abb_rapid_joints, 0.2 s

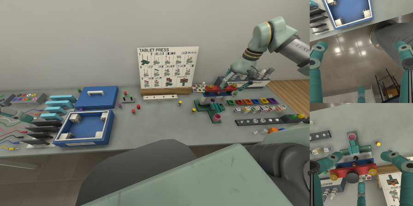R joints 104 85 -91 100 -132 128 114, 372 -536 314, 0 0 -100, 82 58 0, 89, tips 0 -53 147, 46 26 147, -46 27 146. L joints 131 67 -95 122 -111 139 -83, 328 329 451, 0 0 -100, 0 -100 0, 142, tips 0 82 147, 71 -41 147, -71 -41 147. Torso joints 472. Base. Camera 97 -25 682, 59 -20 -78, -31 -95 0
T_ROB_R: MoveAbsJ [103.7,85.1,-90.9,100.0,-132.3,128.1,114.2], vmax, fine, tool0;
T_ROB_R: g_MoveTo 89.5;
T_ROB_R: Set_thumb [0.0,-52.5,146.6];
T_ROB_R: Set_index [45.8,26.3,146.5];
T_ROB_R: Set_middle [-45.6,26.6,146.4];
T_ROB_L: MoveAbsJ [130.6,66.8,-95.0,122.1,-111.3,138.6,-83.0], vmax, fine, tool0;
T_ROB_L: g_MoveTo 142.1;
T_ROB_L: Set_thumb [0.0,82.0,146.6];
T_ROB_L: Set_index [71.1,-41.1,146.5];
T_ROB_L: Set_middle [-71.1,-41.0,146.5];
Set_torso [471.7];
Set_base [0.0,0.0,0.0];

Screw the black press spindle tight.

Stop;
